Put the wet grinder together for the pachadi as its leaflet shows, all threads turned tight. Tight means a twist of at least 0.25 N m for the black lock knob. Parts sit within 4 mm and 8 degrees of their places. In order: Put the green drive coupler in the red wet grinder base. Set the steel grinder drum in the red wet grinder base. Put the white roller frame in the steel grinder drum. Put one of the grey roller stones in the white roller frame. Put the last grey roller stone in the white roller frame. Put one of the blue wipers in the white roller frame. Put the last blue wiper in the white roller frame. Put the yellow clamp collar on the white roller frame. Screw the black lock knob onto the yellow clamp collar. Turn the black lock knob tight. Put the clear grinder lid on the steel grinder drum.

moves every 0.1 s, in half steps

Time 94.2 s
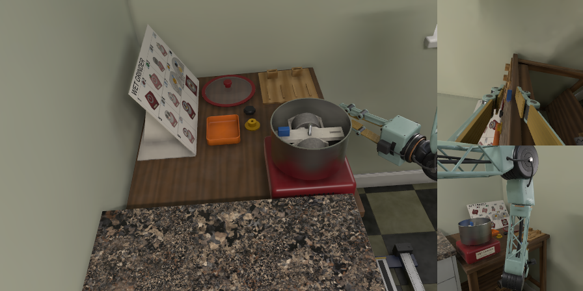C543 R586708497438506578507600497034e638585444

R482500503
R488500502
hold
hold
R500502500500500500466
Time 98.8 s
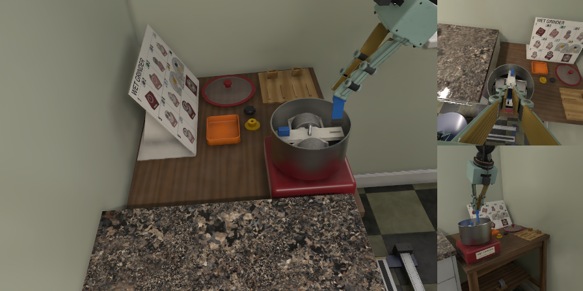C543 R561634431446584499500502600012e623462373

R502558500
R502530500502502498500
hold
hold
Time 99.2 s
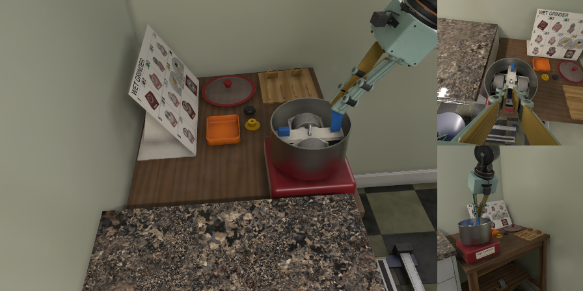C543 R562642431447585499501501600012e622466379

hold
hold
R500504500
R502508500
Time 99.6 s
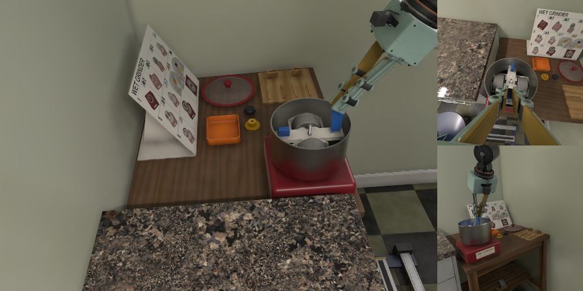C543 R562642431447585500501501600012e621466378

R502512502
R502512502500502500500
R500512500
R500512498
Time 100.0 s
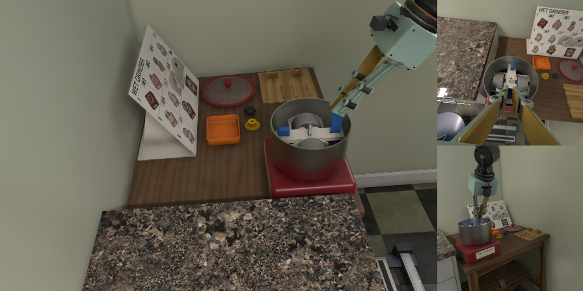C543 R562645431447585500502501600012e621467380

R500510500
R500510500
R500510500
R500512500
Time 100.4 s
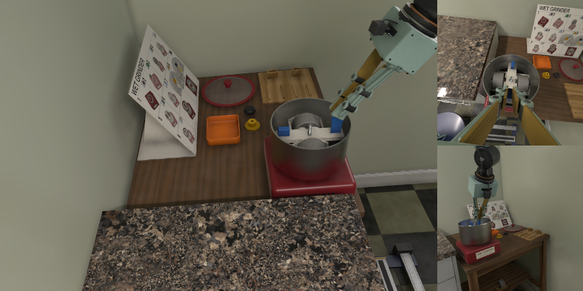C543 R562647431447585500502501600012e621469382

R500512500
R500510500
R500510500
R500512500
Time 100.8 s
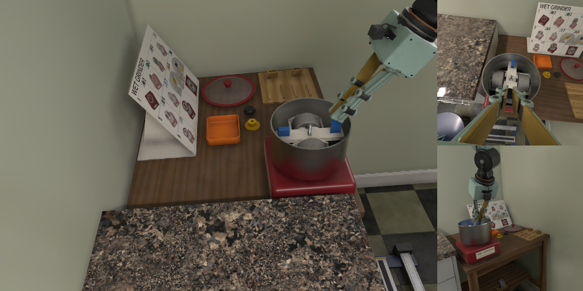C543 R562649431447585500502501600012e620470384

R500512500
R500512500
R500510500
R500510500
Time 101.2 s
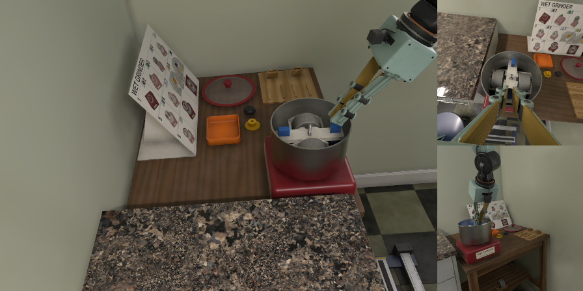C543 R562652431447585500502501600012e619472386

R500510500
R500512500
R500512500
R500512500
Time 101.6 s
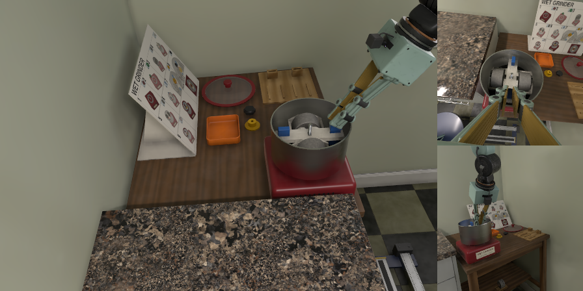C543 R562655431447585500502501600012e619474387

R500512500
R500510500
hold
R502500500
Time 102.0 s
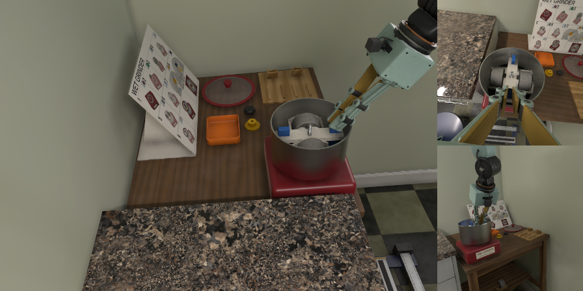C543 R562657431447585500502501600012e619475389

hold
R500500500
R500500500500500500510
hold
R500500500
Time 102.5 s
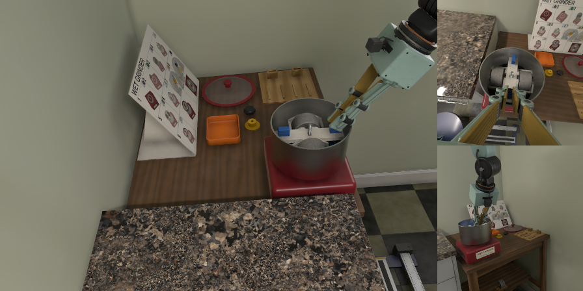C543 R562657431447585500502501600014e619475389

hold
R498492500
R495464505
R488436514500500500527
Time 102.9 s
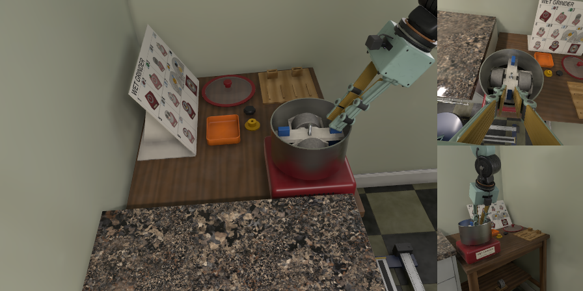C543 R561653431447585500502501600023e619473386

R471434535501502504500
R452450560501506510500
R438478574502510514500
R433496581502512516500
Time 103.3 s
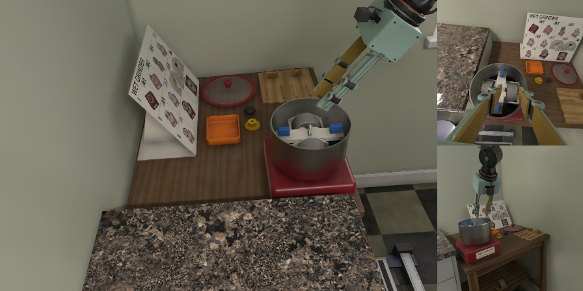C543 R552642442443582503506501600050e618471383

R432506583504512516500
R434506585505512518500
R434506583507512517500
R434506585507512517500
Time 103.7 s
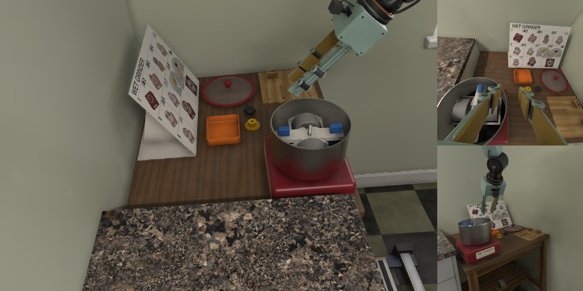C543 R538644460436577508514501599050e612480392

R432506583507512517500
R434506583507514517500
R432510583507514517500
R434516583507514517500
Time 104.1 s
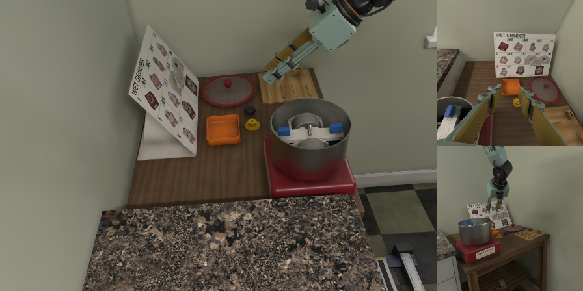C543 R523645477430570514521501598050e606490400

R439532576507514517500
R447554565506512515500
R462580546
R478596528505506505500
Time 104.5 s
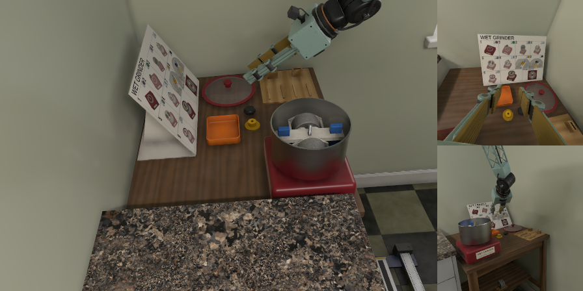C543 R512656490426564519526502597050e600506410

R492604511
R498608502
R500608502
R500602500
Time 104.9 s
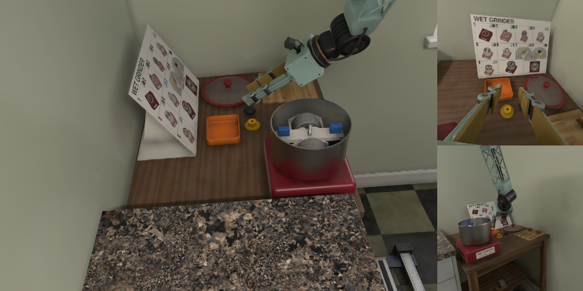C543 R511678492425563521527501596050e596523418

R502582500
R502558500
R502530500
hold
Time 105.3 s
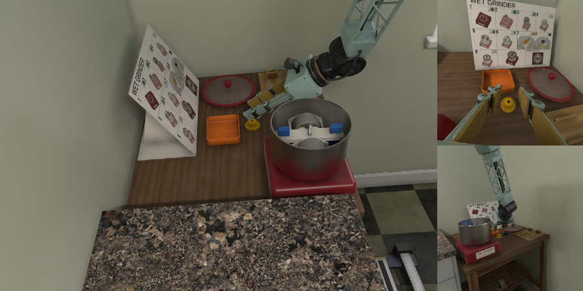C543 R511691492425562521528501596050e595534423

hold
hold
R500524500
R502546500
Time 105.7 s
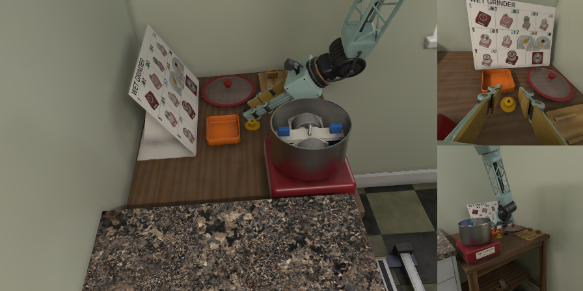C543 R511692492425563522528500596050e594535423

R502548502
R502534500
R502522500
R500522500
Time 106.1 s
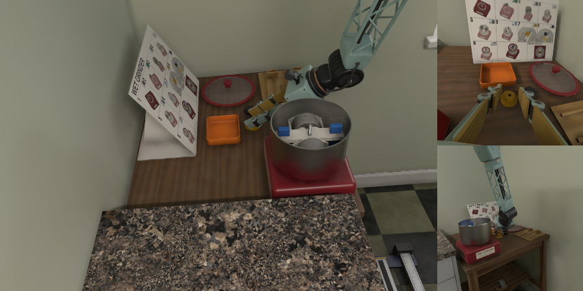C543 R511701492425563522528500596050e594542425

R500512500
R500504500
hold
R500500500500500500464
hold
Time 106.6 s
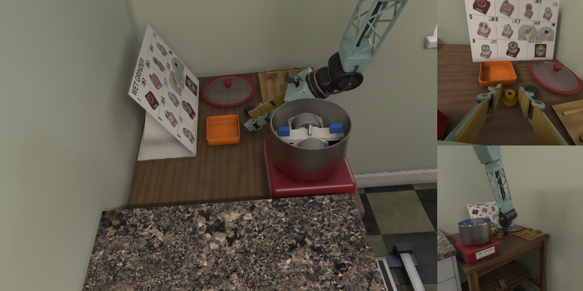C543 R511702492425562522528500596050e593543426

hold
hold
hold
hold
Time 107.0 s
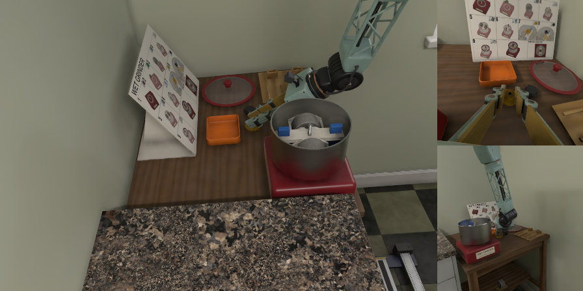C543 R511702492425562522528500596026e593543426

hold
hold
R500464500
R500426500
R502400498500500498500
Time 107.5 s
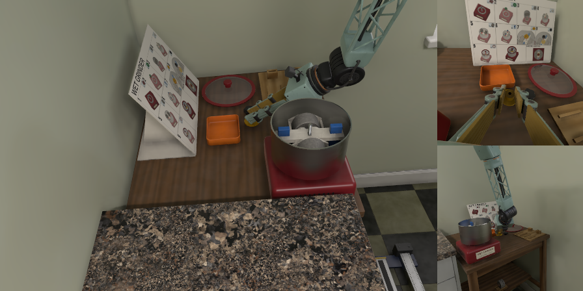C543 R512695492425562523529500596026e594537424

R498394498
R501390494
R508390487
R518400469498500500500
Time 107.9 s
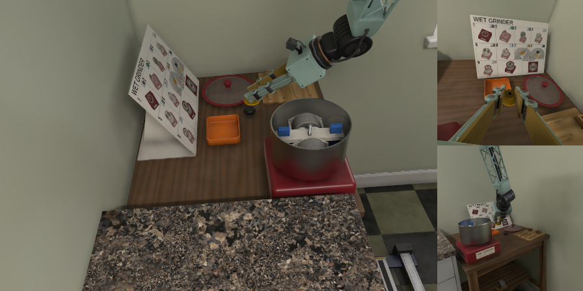C543 R512671491425562523529499596026e597517415

R525410450498504500500
R534422432498508502500
R540438419498508500500
R544448415498508500500
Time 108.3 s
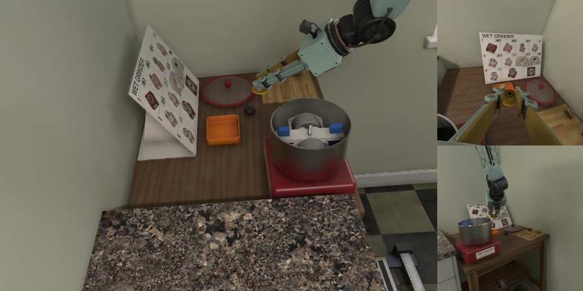C543 R520654477427562529536499593026e601497403

R545452410496508499500
R545454408496506499500
R545456408496506499500
R545456410496508499500
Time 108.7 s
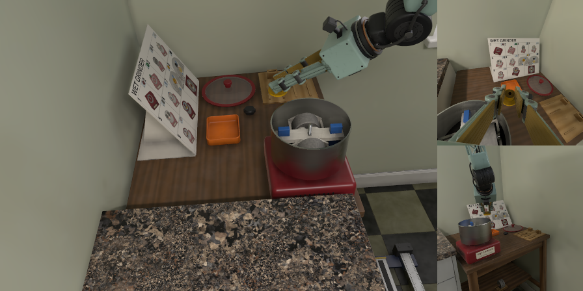C543 R530644458429562534543499590026e606481391

R547454410496508501500
R547458408498510500500
R545470408498510498500
R538508417498508498500
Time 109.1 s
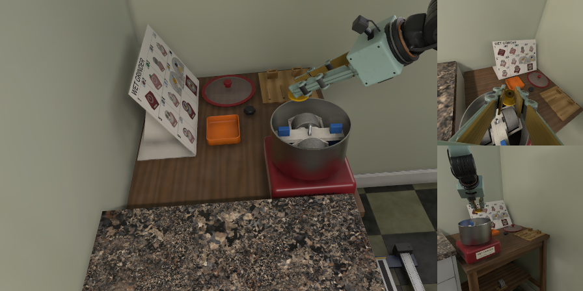C543 R541635439433562540551500586026e609468377

R534548432
R521572463498500500500
R508570485
R500544498
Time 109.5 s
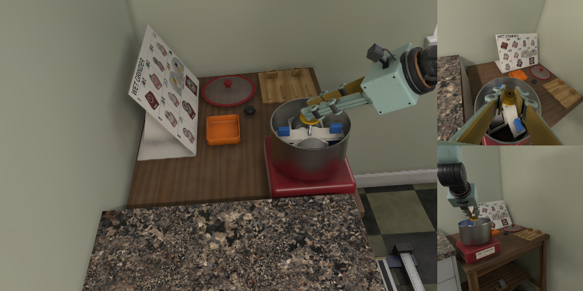C543 R546647430433562541552500585026e606476386

R500516500
R502500498498500498500
hold
hold
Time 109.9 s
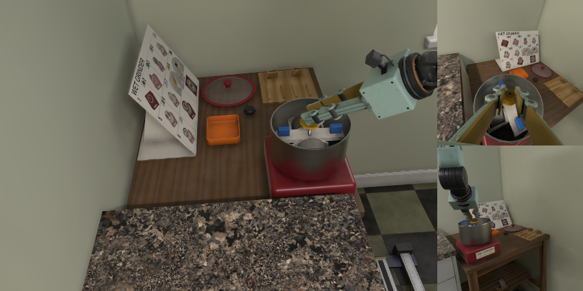C543 R546649430434563540552501585026e606478387

hold
R500506500
R500510500
R500512502
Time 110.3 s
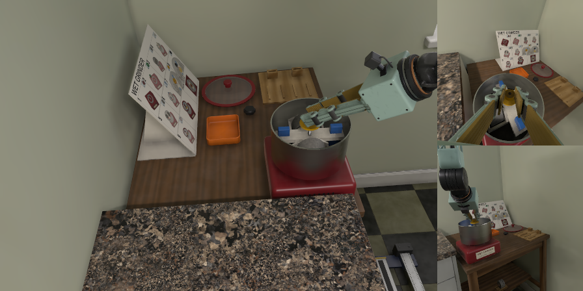C543 R546650430434563540552501585026e605478388

R502510502
R500510500
R500512500
R500512500
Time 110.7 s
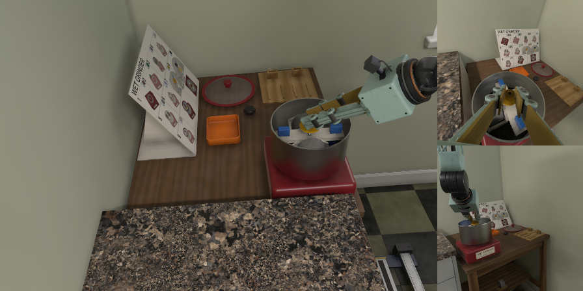C543 R546652430434563540552501585026e605481390

R500512500
R500512498
R500510500
R500510500
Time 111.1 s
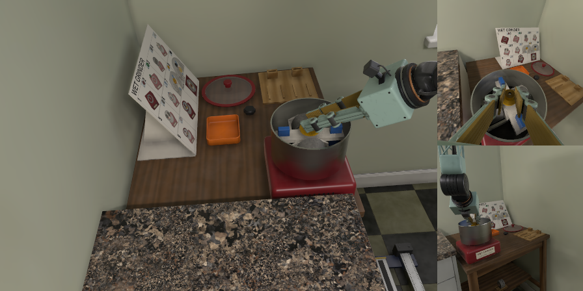C543 R546655430434563540552501585026e604483392

R500510500
R500512500
R500512500
R500512500
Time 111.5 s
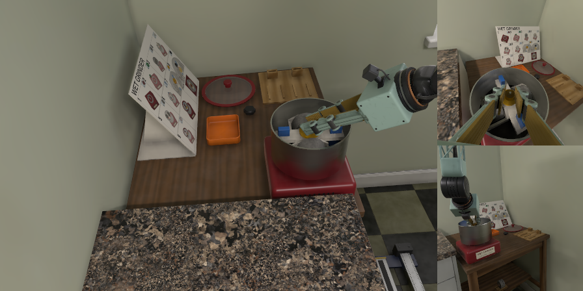C543 R546657430434563540552501585026e603486394

R500510500
R500506500
hold
R500502500500500500500
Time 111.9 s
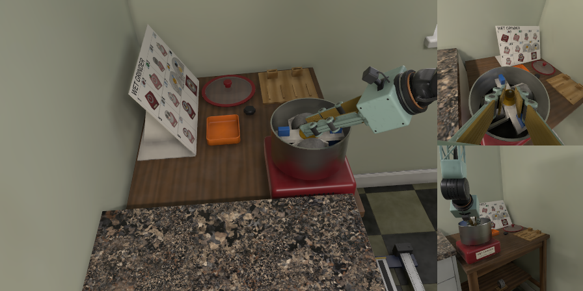C543 R546658430433563540552501585026e602487395

hold
hold
R500502500500500500510
R500502500500500500509
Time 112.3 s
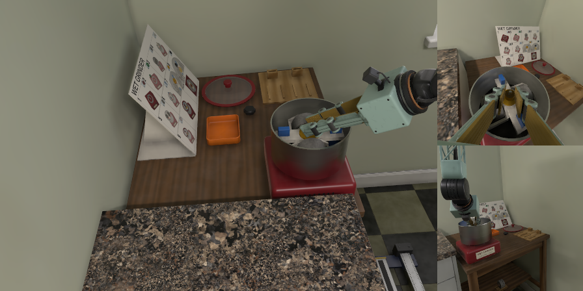C543 R546658430433562540552501585029e602487396

hold
hold
R500494500
R500464500
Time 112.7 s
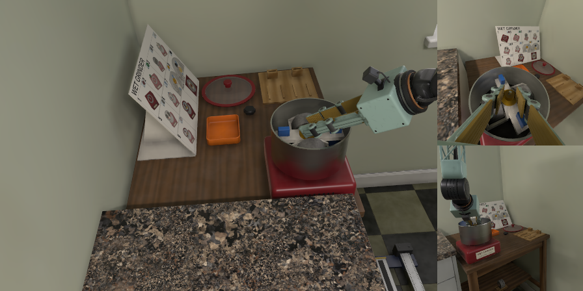C543 R546658430433563540552501585035e602487395

R500432500
R500406498
R500396500
R500390500
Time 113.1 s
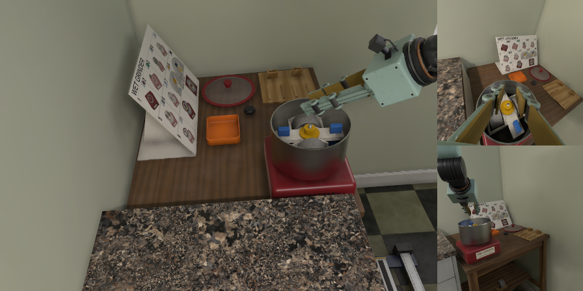C543 R546637430433563541552501585035e609470380

R499394504500500500522
R489414520506496501500
R481440535514488500500
R482474539525472494500
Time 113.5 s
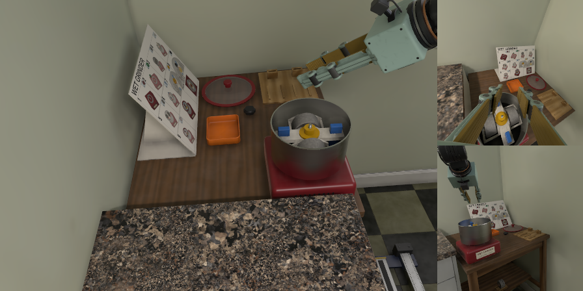C543 R543621435432561541547494588052e615458364

R486498530535454489500
R486516530538446486500
R485526535541444488500
R480536541541442488500
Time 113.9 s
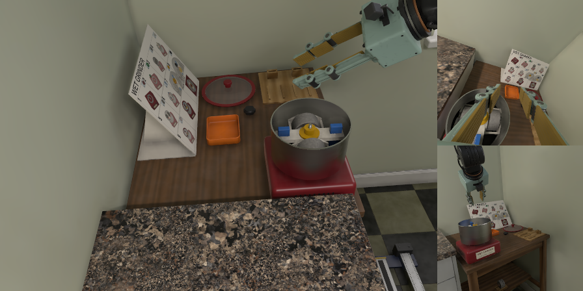C543 R540624441424558529508464593057e618464374

R479542548541442488500
R477546548543440490500
R477544548545442491500
R477544550547440491500
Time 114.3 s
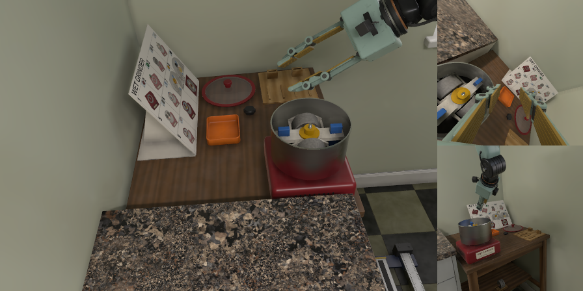C543 R535634452420558512465438570057e617477390

R477546548547440491500
R477546550549440493500
R477544550549440493500
R477544548551438492500
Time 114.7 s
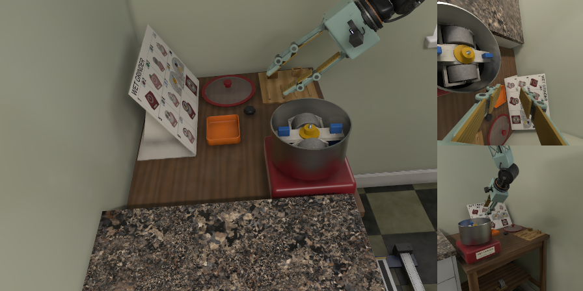C543 R530643462422562495438424519057e614491403

R477546550552438494500
R477546550552438494500
R477544548553436492500
R475544546553434492500
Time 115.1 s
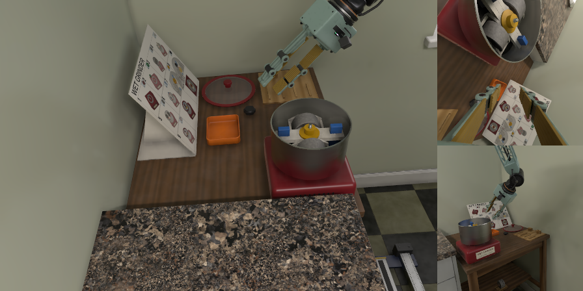C543 R525653473431570482441431458057e609505412

R475544548551434492500
R475546552551434492500
R475544548549434491500
R475544548547434489500
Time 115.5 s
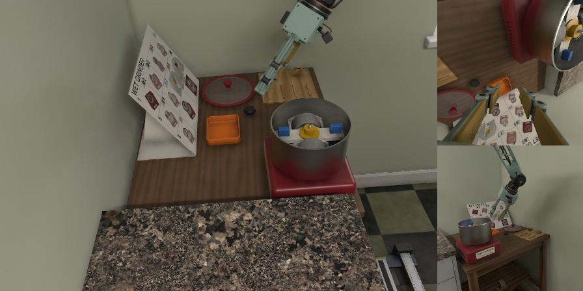C543 R520663484446581476473457414057e599519417

R473546549547432487500
R473546549547432487500
R473546549544432485500
R475546550542432484500
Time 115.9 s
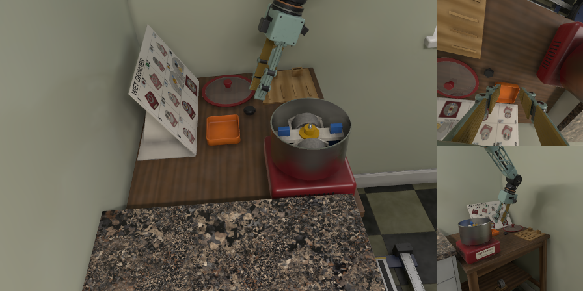C543 R515673494467592479522486403057e587533419

R473546551540430482500
R475546548537430480500
R475546546537432476500
R478540540533434475500
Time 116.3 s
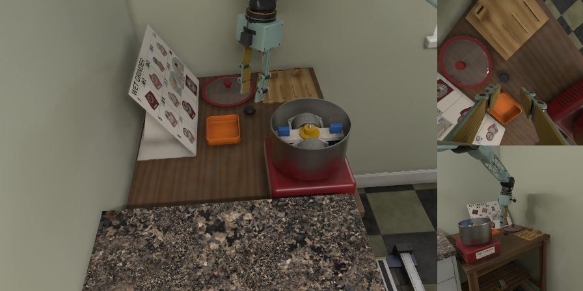C543 R510683505489599491568501427057e574550419

R482532531529440475500
R485542524520464483500
R487550518509488493500
R491540509
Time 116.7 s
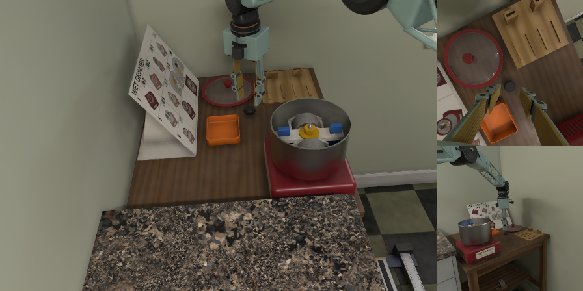C543 R508692510500600498584499445057e566562418

R496514503
hold
hold
hold
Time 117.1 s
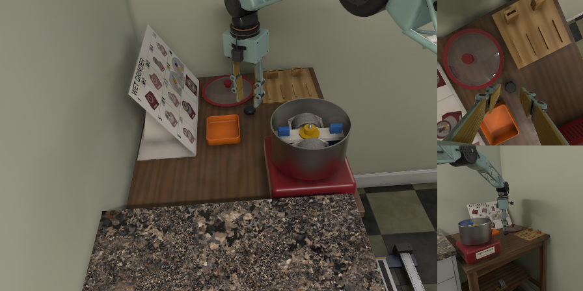C543 R508692510500600499583500445057e565563418

hold
R500522500
R502546502502500500500
R502550502
